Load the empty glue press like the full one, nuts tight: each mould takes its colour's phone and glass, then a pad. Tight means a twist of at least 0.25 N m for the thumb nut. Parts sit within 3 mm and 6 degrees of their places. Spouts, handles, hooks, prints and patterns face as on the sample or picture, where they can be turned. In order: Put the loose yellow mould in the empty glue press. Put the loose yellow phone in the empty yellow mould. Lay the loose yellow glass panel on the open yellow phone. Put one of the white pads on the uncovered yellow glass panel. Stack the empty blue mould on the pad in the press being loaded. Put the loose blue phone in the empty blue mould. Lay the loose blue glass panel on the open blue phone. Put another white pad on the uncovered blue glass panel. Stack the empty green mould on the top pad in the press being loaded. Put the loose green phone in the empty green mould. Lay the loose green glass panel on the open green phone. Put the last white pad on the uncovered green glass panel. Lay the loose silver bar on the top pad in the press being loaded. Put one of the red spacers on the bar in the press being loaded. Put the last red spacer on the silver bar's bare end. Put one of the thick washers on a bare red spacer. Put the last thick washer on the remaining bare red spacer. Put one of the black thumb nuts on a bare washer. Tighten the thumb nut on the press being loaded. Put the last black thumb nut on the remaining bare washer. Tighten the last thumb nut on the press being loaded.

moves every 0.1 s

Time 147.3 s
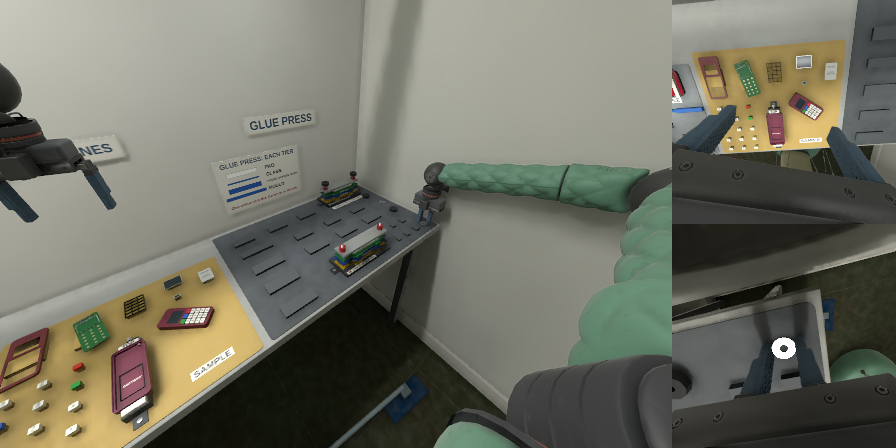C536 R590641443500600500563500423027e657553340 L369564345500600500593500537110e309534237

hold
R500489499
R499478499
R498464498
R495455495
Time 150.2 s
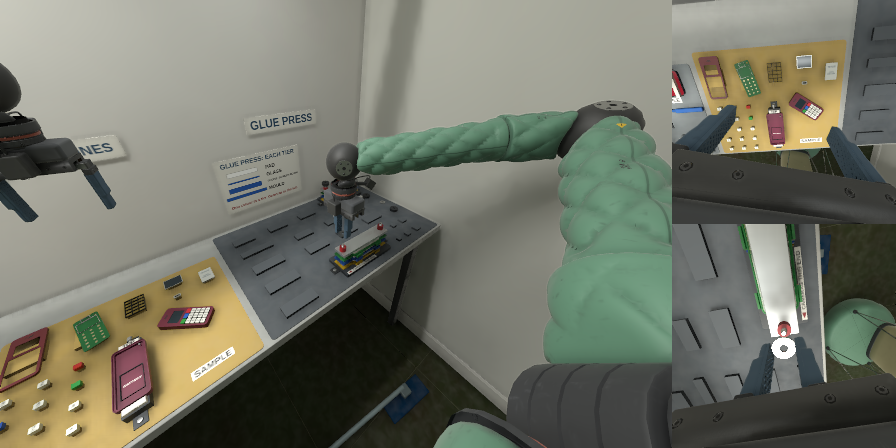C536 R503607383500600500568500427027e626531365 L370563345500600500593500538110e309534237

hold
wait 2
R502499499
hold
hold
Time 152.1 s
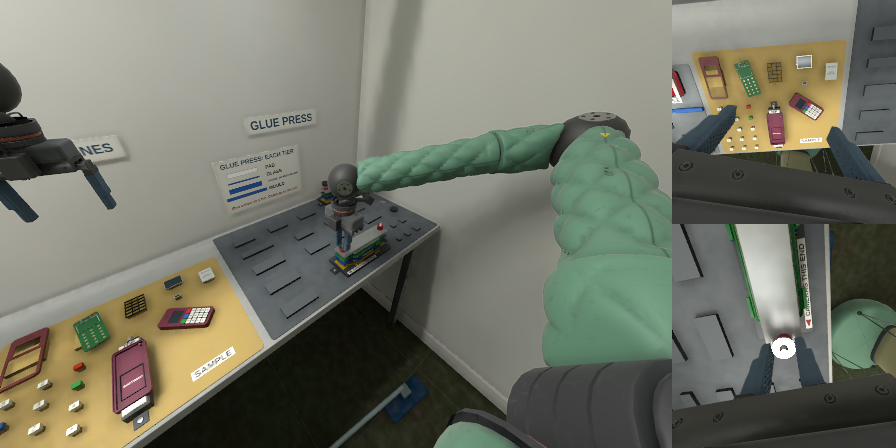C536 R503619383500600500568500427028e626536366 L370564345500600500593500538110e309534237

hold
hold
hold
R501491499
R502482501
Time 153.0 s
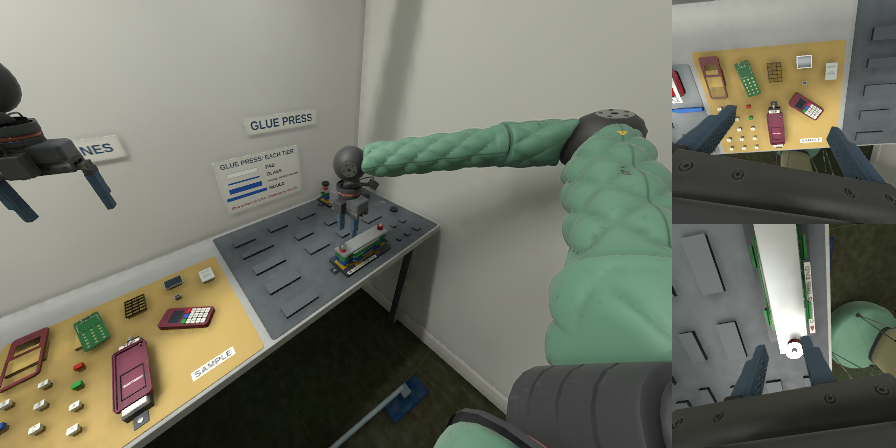C536 R508610392500600500568500427043e630534364 L370564345500600500593500537110e309534237

R524503548e505505498
R525504547
R524504546501501499500
R524505548
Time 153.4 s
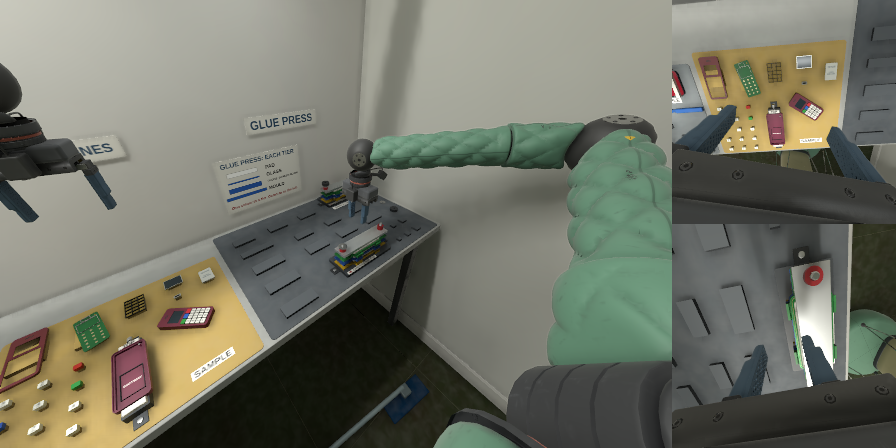C536 R518612411500600500567500426043e633537361 L370564345500600500593500538110e309534237

R523507547501501500500e495506505
R523508547e493504506
R523510547e490504508
R523511545500501500500
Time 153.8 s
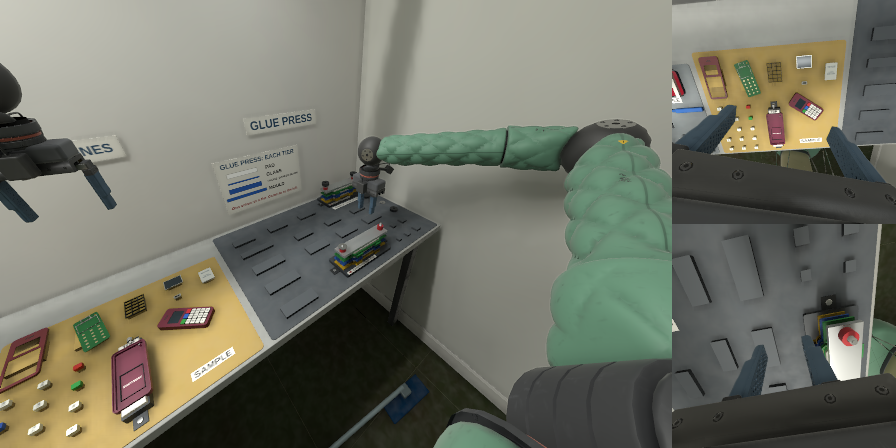C536 R527616431500600500567500425043e632539362 L370564345500600500593500538110e309534237

R523512545
R522512545501501500500
R522512545
R522512545501501499500e479507515
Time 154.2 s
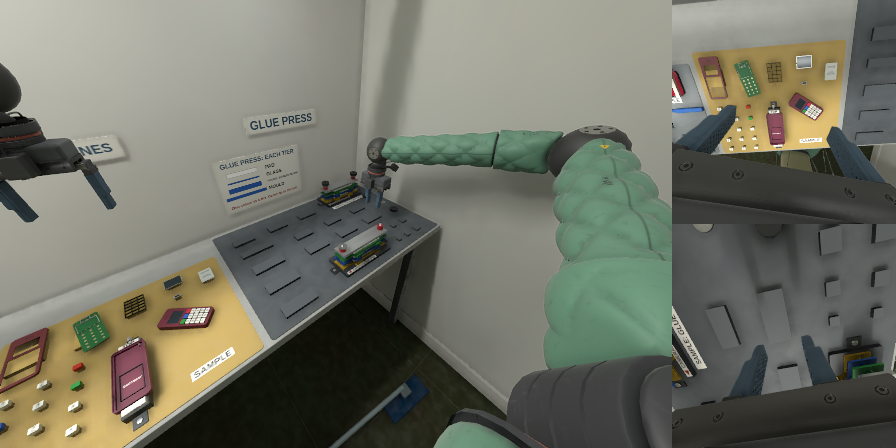C536 R537622450499600499565500424043e629542365 L370564345500600500593500538110e309534237

R523512546e476505516
R522511546501501500500
R523512546
R522512544501501500500
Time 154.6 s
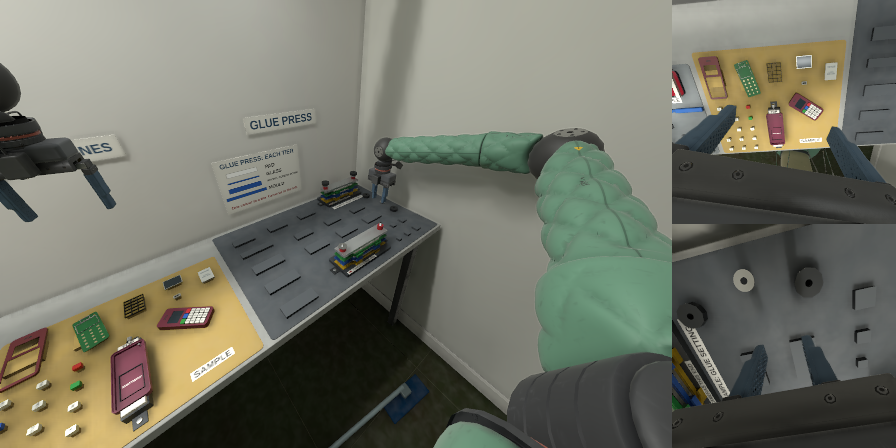C536 R547627470500600499565500424043e622545370 L370563345500600500593500538110e309534237

R521511542
R517509536e469511517
R512507526
R507503515
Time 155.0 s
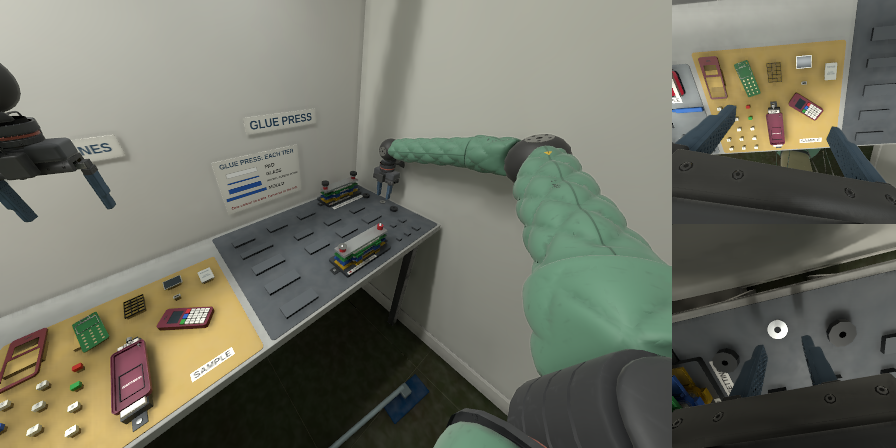C536 R554632485500600499564500423043e613549375 L370563345500600500593500538110e309534236

R503501506
hold
hold
hold
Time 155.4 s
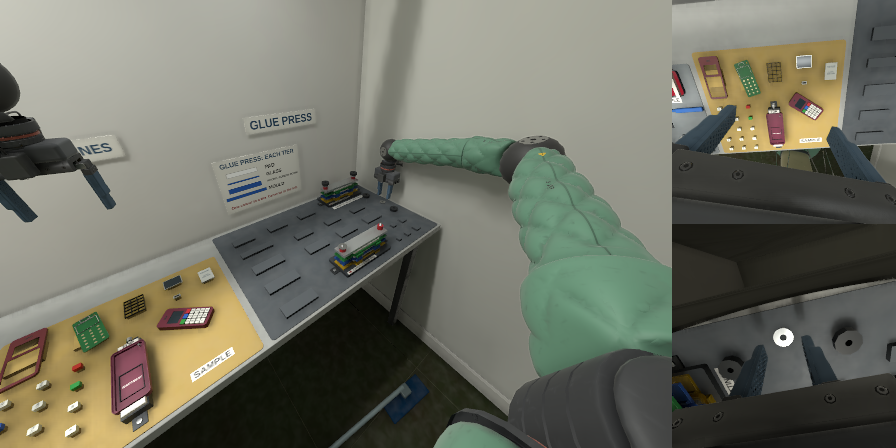C536 R555633487500600500564500423043e612549376 L370563345500600500593500538110e309534236

hold
hold
R499497498
R498497498
hold
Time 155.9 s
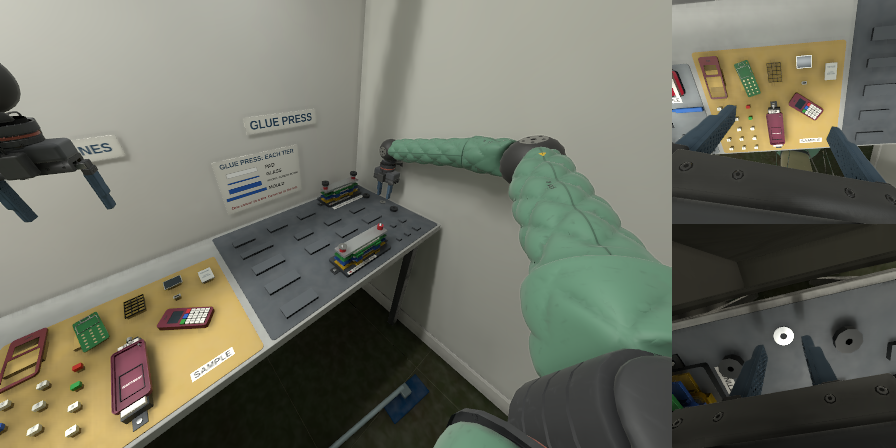C536 R555633487500600500564500423043e612549376 L370563345500600500593500538110e309534236

hold
hold
R500503499
R500508499
R500511499
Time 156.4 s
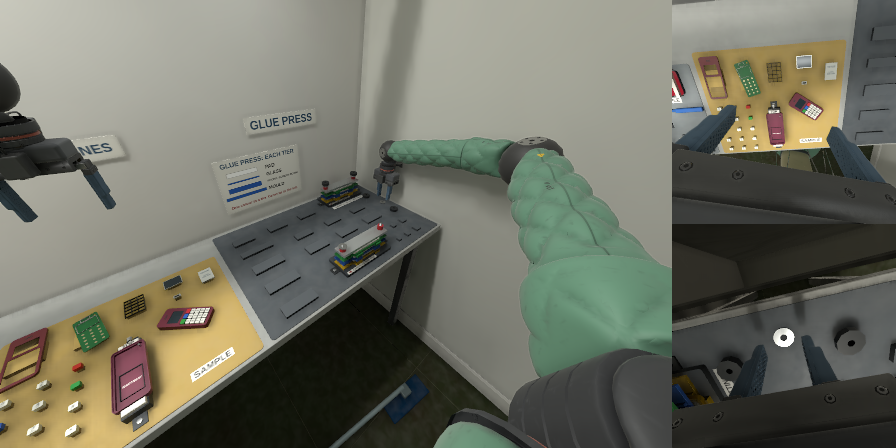C536 R555635487500600500564500423043e612550376 L370563345500600500593500538110e309534236

R500511499
R500509499
R500507499
R500504498
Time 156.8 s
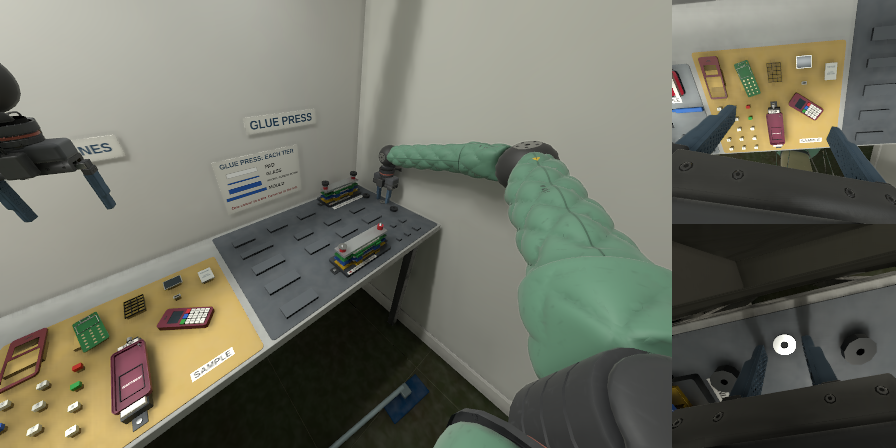C536 R555640487500600500564500423043e611553376 L370563345500600500593500537110e309534236

R500502498
R500500499
R500500499
hold
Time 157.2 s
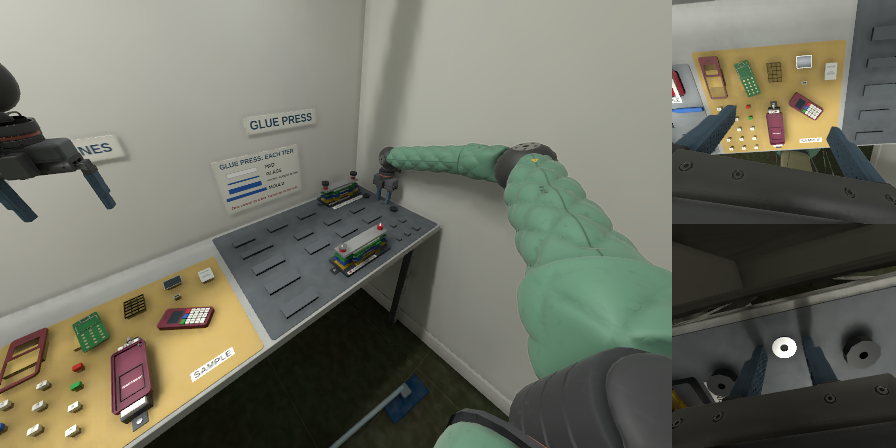C536 R555641487500600500564500423043e611553377 L370563345500600500593500538110e309534236

R500498499500501500480
hold
hold
R500498498
